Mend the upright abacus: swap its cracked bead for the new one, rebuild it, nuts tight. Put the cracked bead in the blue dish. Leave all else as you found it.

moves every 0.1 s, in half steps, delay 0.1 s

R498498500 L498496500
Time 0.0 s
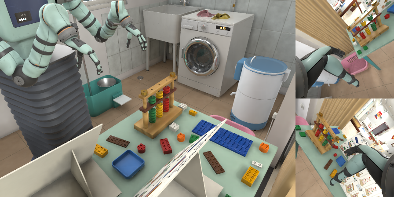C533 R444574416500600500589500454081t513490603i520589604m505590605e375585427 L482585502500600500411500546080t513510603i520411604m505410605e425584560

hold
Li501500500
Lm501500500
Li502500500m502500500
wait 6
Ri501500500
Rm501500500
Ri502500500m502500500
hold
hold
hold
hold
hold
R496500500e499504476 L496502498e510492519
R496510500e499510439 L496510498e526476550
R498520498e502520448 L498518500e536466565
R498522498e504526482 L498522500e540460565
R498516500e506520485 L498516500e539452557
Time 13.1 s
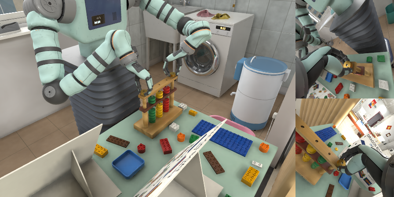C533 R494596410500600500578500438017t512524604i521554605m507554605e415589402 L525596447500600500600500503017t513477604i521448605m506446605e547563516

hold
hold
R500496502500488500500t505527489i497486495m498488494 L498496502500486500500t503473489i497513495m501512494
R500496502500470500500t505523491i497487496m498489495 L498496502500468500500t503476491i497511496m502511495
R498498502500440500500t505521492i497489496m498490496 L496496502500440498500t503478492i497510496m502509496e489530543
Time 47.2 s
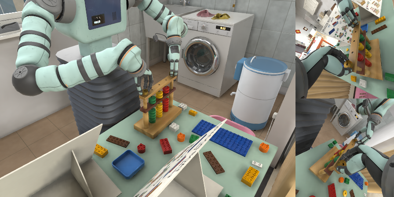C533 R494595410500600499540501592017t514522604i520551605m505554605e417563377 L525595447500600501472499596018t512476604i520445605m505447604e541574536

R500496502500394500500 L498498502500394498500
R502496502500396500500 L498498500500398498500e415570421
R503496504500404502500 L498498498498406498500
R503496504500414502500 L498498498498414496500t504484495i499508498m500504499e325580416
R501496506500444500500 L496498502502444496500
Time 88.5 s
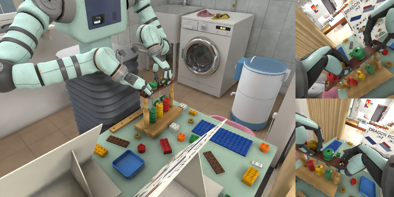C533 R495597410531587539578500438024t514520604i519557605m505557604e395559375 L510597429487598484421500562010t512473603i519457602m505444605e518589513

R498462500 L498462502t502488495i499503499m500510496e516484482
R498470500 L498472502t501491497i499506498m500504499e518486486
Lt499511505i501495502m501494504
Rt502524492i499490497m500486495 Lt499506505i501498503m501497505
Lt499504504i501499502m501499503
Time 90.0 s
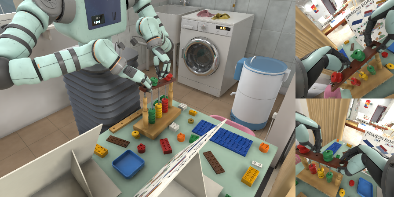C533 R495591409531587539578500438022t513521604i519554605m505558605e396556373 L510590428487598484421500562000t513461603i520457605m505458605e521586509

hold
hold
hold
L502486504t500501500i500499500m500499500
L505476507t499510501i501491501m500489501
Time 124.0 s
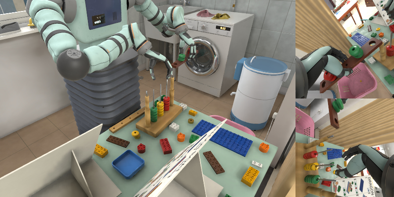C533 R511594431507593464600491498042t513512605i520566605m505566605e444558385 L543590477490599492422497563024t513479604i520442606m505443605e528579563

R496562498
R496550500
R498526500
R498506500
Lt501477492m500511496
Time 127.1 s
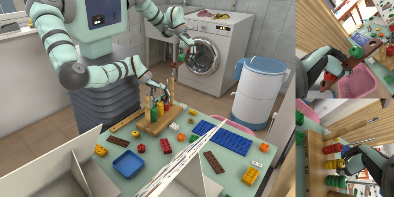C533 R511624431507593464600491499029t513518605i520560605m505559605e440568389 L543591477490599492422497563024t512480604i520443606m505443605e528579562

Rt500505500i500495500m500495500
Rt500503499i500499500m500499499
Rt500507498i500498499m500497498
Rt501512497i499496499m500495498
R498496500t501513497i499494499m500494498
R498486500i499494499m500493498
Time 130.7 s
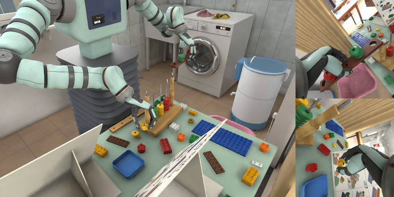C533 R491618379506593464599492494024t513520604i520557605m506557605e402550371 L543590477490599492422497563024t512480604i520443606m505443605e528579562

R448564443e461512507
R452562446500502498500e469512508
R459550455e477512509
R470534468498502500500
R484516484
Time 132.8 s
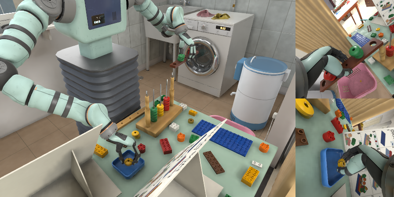C533 R480640365505593463599491492024t513521604i520557605m506557605e394558375 L543590477490599492422497563024t512480604i520443606m505443605e528579562

R500518502 L498496502
R500508502
hold
hold
Rt502509498i500496499m499495499
Rt501503500i500498500m500498500
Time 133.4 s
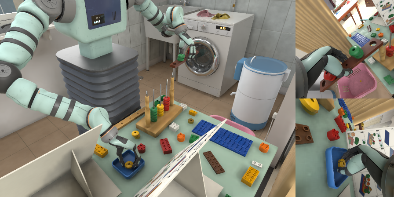C533 R480644365505593463599491492024t512521604i520557605m506558605e395561376 L543590477490599492422497563024t512480604i520443606m505443605e528579562

Rt500499500i500501500m500501500
Ri500501500
Rt500498500i500502500m500502500
Rt500497500i500502500m500502500
Rt501495500i499504500m500504500
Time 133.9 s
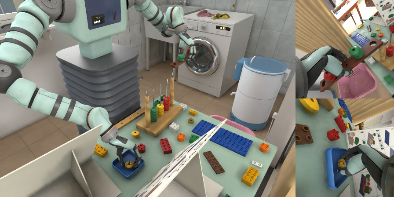C533 R480644365505593463599491492028t512519604i520559605m506560605e395561376 L543590477490599492422497563024t512480604i520443606m505443605e528579562

Rt501495500
Rt501495500i500502500
Rt501496501
hold
Rt502496501
Rt502496500m500499500
R498492500
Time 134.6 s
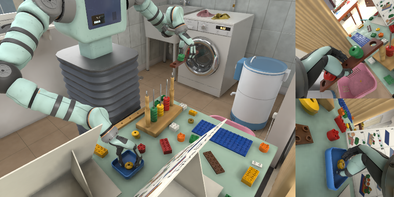C533 R480644365505593463599491492035t511515605i520563605m506564605e395561376 L543590477490599492422497563024t512480604i520443606m505443605e528579562

R498480500t503497500
R500460502t501501500
R505444505502500500500t500503500m500501500
R525444507506504501500
R547452510510512499500i500501500
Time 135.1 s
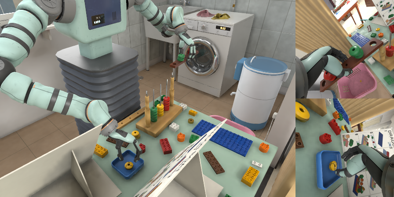C533 R481635365505593464599492491037t513514604i520563605m506563605e394556374 L543590477490599492422497563024t512480604i520443606m505443605e528579562

R569452516514516500500e560484487
R582448518518518502500e576482489 Lt504477492
R588448521518520502500e579486496
R588450521518520500500e582490502
R590462523518522500500e585498510
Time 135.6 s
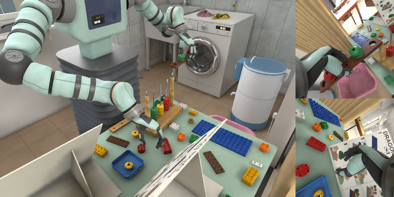C533 R505621370499598480596495472036t513515604i520564605m506564605e415551371 L543590477490599492422497563024t513480604i520443606m505443605e528579562

R594478523518522500500e592506521
R590504525512512499500
R581526526
R572546525
R562556522498500498500
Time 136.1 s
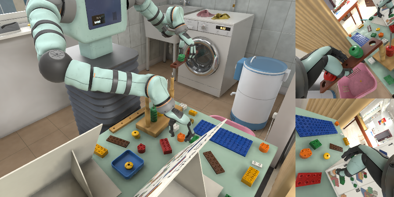C533 R527623377497599490592499462036t513515604i520564605m506564605e435554378 L543590477490599492422497563024t513480604i520443606m505443605e528579562

R548552518
R535540514
R515520508 Lt502477492i499514495
R502504502
hold
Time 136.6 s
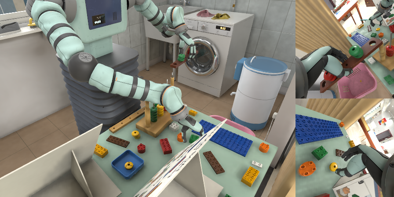C533 R538634381497599490592499462036t513515604i520564605m506564605e449561390 L543590477490599492422497563024t512480604i520443605m505443605e528579563

hold
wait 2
R496498500
R494500497
hold
hold
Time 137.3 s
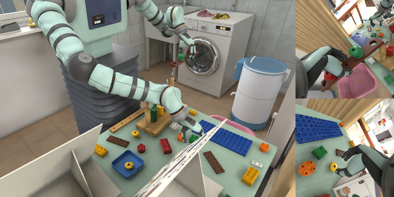C533 R537634380498599490592498462036t513515604i520564605m506564605e448561390 L543590477490599492422497563024t512480604i520443605m505443605e528579562

hold
R496512498t500497500i500503500m500503500
R497528496
R496532498
R498532500
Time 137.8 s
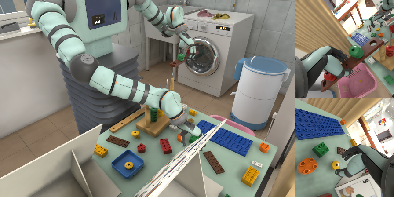C533 R537640379497599490592499462041t513513604i520566605m506566605e450563393 L543590477490599492422497563024t512480604i520443605m505443605e528579562

R498526500
R498518502
R498508502
R496500500
hold
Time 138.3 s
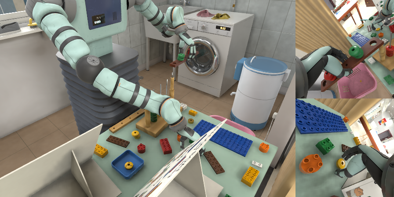C533 R537645379498599490592498462042t513512604i520566605m506567605e452566397 L543590477490599492422497563024t512480604i520443605m505443605e528579562

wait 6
R498496502t500506500i500495500m500495500
hold
R500498502i500495500m500495500
Rt500504500i500495500m500495500
R498496502t500504500i500495500m500495500
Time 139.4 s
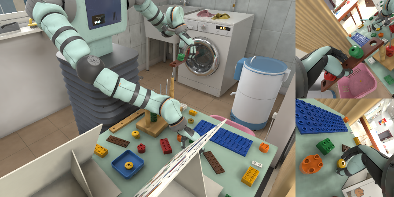C533 R537645380497599490592498462030t513518605i520561605m506561605e452566397 L543590477490599492422497563024t512480604i520443605m505443605e528579562

Rt500504500i500495500m500495500
Rt500499500i500495500m500494500
Rt500503499i500499499m500498499
Rt500509498i499498499m500497498
R496494502t501515497i499497499m500497498
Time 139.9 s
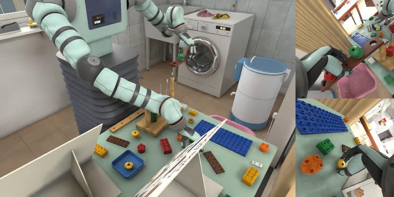C533 R537645380498599490592498462025t513519604i520557605m506557605e452566397 L543590477490599492422497563024t512480604i520443605m505443605e528579562

R496480502i499496499m499495498
R498466500i499494499m499494498
R498454500m500493498e491476471
R496450502m500493498
R496466500
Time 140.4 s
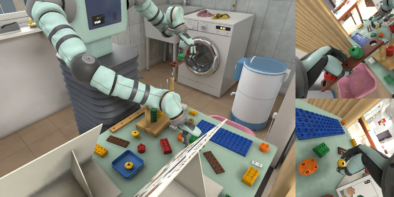C533 R537636380498599489592498462024t513521604i520557605m505557605e449562391 L543590477490599492422497563024t512480604i520443605m505443605e528579562

R498486500
hold
hold
R498472502
R495450505
R490446519500496500500
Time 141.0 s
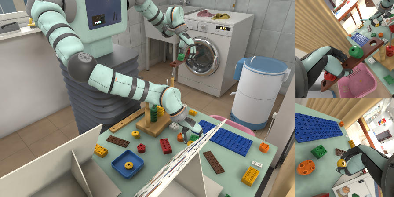C533 R537633380498599490592498462024t513521604i520557605m505557605e448560389 L543590477490599492422497563024t512480604i520443605m505443605e528579562

R482448536500492500500 Lt504476492i498513496
R473444553500488500500
R470438567502486500500
R467436571502484502500e483472478
R465436572500484502500e488470480
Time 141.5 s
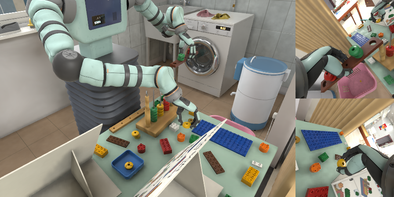C533 R532616393499599489596498471024t513521604i520557605m505557605e440553380 L543590477490599492422497563024t513480604i520443605m505443605e528579562

R465436574500484500500e492474483
R465438574502484500500e495474487
R465438574502480502500
R463440574502480502500
R459448574502484502500
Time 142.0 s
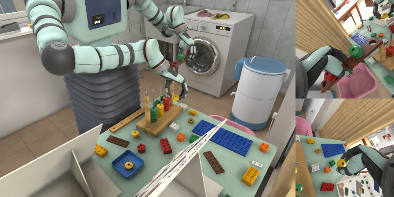C533 R522599413501599489599497488024t513521604i520557605m505557605e439546376 L543590477490599492422497563024t513480604i520443605m505443605e528579563

R459454570500488502500
R461472560500490502500
R462492546502492500500t499511497m500494498
R472508531502494500500
R484520516
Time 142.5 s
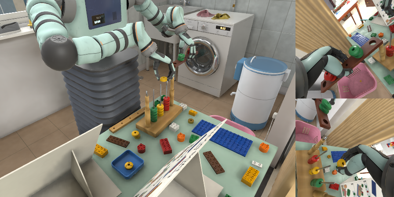C533 R512592429502599490600498498024t513521604i520557605m505557605e440546377 L543590477490599492422497563024t513480604i520443605m505443605e528579562

R491514507
hold
hold
R498502502
R498506504
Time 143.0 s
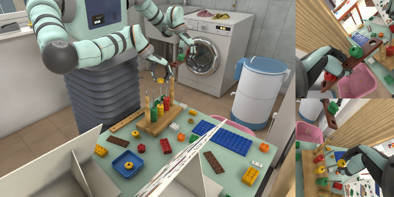C533 R511594431502599490600498499024t512521604i520556605m505557605e440547377 L543590477490599492422497563024t513480604i520443605m505443605e528579562

R498508504
R498510502
R498510500t502512497
R498510500
Lt502476492
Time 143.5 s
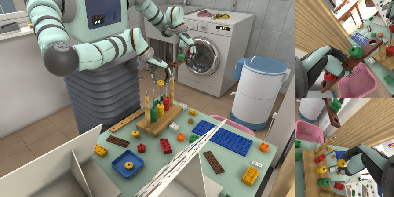C533 R511598431502599490600498499024t512521604i520557605m505557605e439550378 L543590477490599492422497563024t513480604i520443605m505443605e528579562

hold
hold
R498510502498500500500
R496524502494500499500
R496530502486500496500
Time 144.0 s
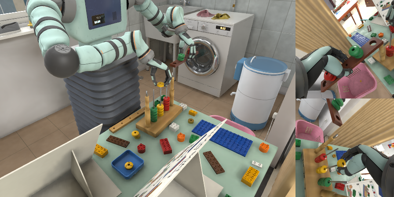C533 R511600431502599488600498499024t513521604i520557605m505557605e439551378 L543590477490599492422497563024t512480604i520443605m505443605e528579562

R498534504477502493500
R497536506471502492500
R495538505471502492500e519530526
R496544503481500494500
R496550502490500497500
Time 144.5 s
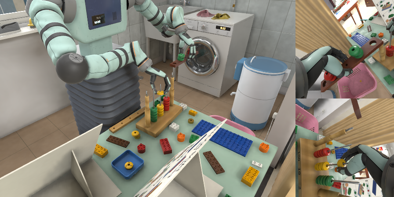C533 R511611431507594467600492498024t513521604i520557605m505557605e443559384 L543590477490599492422497563024t512480604i520443605m505443605e528579562

R496550502
R496546502
R498534502
R498520502e503502504
R496508500
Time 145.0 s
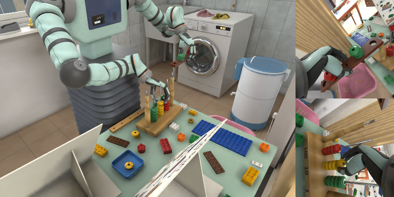C533 R511623432508593464600491499023t512521604i520557605m505558605e442566388 L543590477490599492422497563024t512480604i520443605m505443605e528579562

hold
hold
R498500500t500508498i500496499m500495498
Rt500503500i500499500m500498500
Rt500499500i500501500m500501500
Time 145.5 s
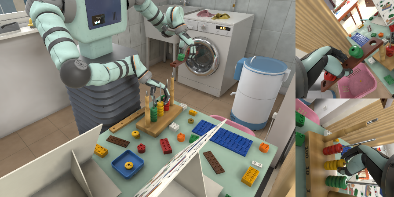C533 R511624432508593464600491499024t512521604i520557605m505558605e442565388 L543590477490599492422497563024t512480604i520443605m505443605e528579562

Ri500502500m500501500
Rt500498500i500502500m500502500
Rt500498500i500503500m500502500
Rt501494500i500506500m500506500
Ri500506500
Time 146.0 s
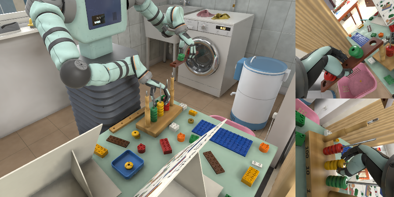C533 R511624431508593464600491499030t512518604i520560605m505561606e442565388 L543590477490599492422497563024t512480604i520443605m505443605e528579562

Rm500504499
hold
Ri500501500
hold
R498494500
R498488500
R498478502
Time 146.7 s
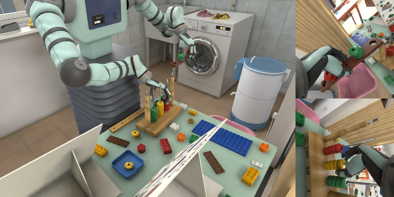C533 R511624431508593464600491499039t513513604i520565605m505566605e442565388 L543590477490599492422497563024t512480604i520443605m505443605e528579562

R498454502
R498428500
R498414500e510466483
R498408500e516460484
R498406500e516460486
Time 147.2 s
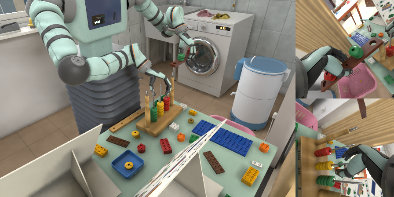C533 R511607432508593464600491499040t513513604i520565605m505566605e444558384 L543590477490599492422497563024t512480604i520443605m505443605e528579562

R496412500e514460488 L496496498
R489432493504498500500 L484496480
R480452481512494499500 L470496462
R468464468521488496500 L464496451500498500500e507520438
R457470458529484495500 L460496447e502522432
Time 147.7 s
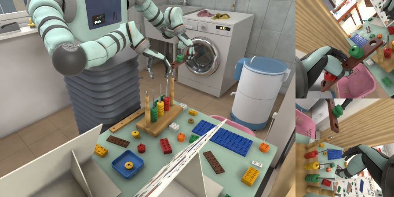C533 R508588429510595471600490502040t513513604i520565605m505566605e437548376 L539591471490599492422497563024t512480604i520443605m505443605e530582553

R453470454531482496500 L460494447
R453470456531482496500 L462494447
R453470458533482494500 L462496449500498500500
R457472458531482494500 L462496451
R466476466525486495500 L462496449
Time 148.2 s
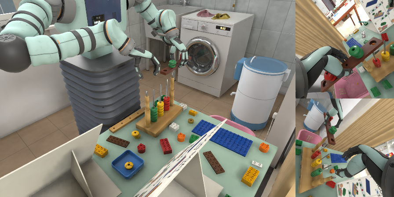C533 R497582419516599499598484514040t513513604i520565605m505566605e411539367 L530590458490599492421497561024t512480604i520443605m505443605e529585538

R475482475519490496500 L462496449498498502500
R488490486510494499500 L464496449
R496496498504498500500 L464496449
L464496451
L464496451
